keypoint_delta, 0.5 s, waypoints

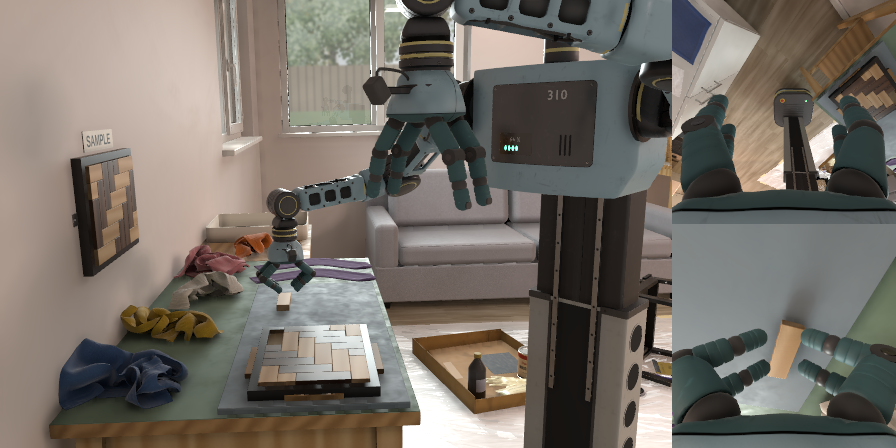R -130 438 1346, 0 100 -1, -95 0 -30, 28, tips 19 -22 109, 19 22 109, -19 22 109, -19 -22 109. L 101 95 661, 0 100 0, -66 0 75, 112, tips 19 66 131, 19 -66 131, -19 -66 131, -19 66 131. Camera 491, 0 20 98, 100 2 0

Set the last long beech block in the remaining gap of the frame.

R489511535506500490493499515t500501500i500500500m500500500r500500500 L500500500499500500500500500
